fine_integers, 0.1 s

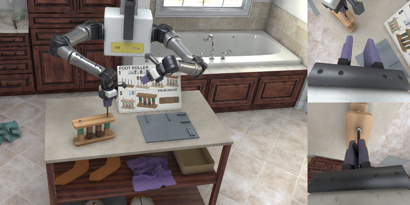R 559 -116 225, 0 1 -100, 79 61 0, 5. L 554 78 380, -24 -69 -68, -85 49 -19, 26. Base. Camera 2155 -98 1281, -83 12 -54, 9 99 9
55947,-11634,22474,-13904,-28134,-103,548,55414,7789,38020,11427,-21584,7218,2579,0,0,0

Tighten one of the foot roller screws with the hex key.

55952,-11632,22474,-6011,-30784,-85,2,55392,7778,38085,11425,-21585,7227,2579,1,-6,-1
